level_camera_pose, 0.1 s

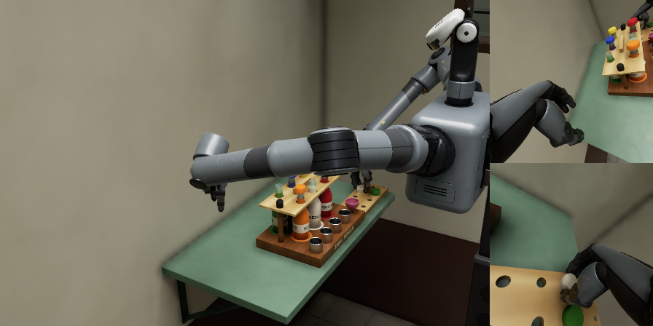R 383 923 1775, 0 100 0, -43 0 90, 32, tips 17 22 124, 26 70 125, 6 71 125, -13 40 67. L -107 693 1291, 0 100 0, 17 0 -99, 45, tips 17 -16 124, 26 -78 125, 6 -77 124, -13 -40 66. Base. Camera 960, -2 41 91, 100 5 0
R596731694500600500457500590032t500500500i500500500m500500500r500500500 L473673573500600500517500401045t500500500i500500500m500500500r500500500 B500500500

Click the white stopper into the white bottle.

R596731694500600500457500590014t500510500i499494500m500495500r500500499
